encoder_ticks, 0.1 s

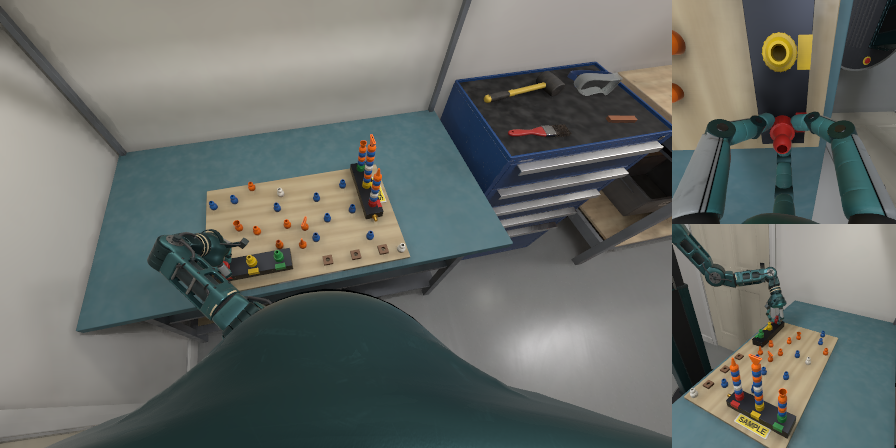R joints -49 26 70 -38 -83 -108, 434 309 60, -1 0 -100, -92 39 1, 22, tips 0 -21 152, 16 9 151, -15 9 151. Torso joints 810. Base. Camera 98 -2 839, 51 -3 -86, -5 -100 0
1490,2340,2842,1621,1107,823,22,0,-21,152,16,9,151,-15,9,151,810,0,0,2048

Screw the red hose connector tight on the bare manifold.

1489,2434,2678,1607,938,1143,6,0,5,138,-13,-8,131,13,-8,130,810,0,0,2048
